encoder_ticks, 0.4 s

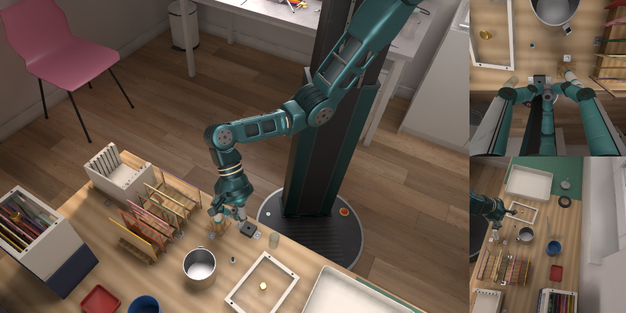R joints 67 25 72 41 -97 92, 314 -375 145, 1 -1 -100, -90 -44 -1, 16, tips 0 -17 152, 14 8 152, -14 8 152. Torso joints 821. Base. Camera 815 -384 959, -65 2 -76, 3 100 0
2815,2327,2871,2511,946,3091,16,0,-17,152,14,8,152,-14,8,152,821,0,0,2048

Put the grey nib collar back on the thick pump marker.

2869,2442,2770,2490,770,2906,1,0,-8,147,3,1,146,-2,1,146,821,0,0,2048
